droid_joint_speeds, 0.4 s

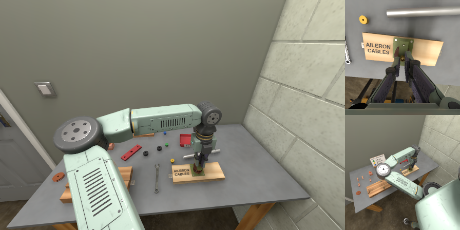R joints -46 108 80 120 69 89 -86, 608 -117 93, 0 0 -100, 19 -98 0, 10. Torso joints 599. Base. Camera 246 0 548, 86 0 -51, 0 -100 0

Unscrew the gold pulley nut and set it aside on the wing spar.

[0.02, 0.04, 0.03, -0.02, -0.03, -0.04, -1.86, 1.00, 0.001, 0.000, 0.000, 0.000]
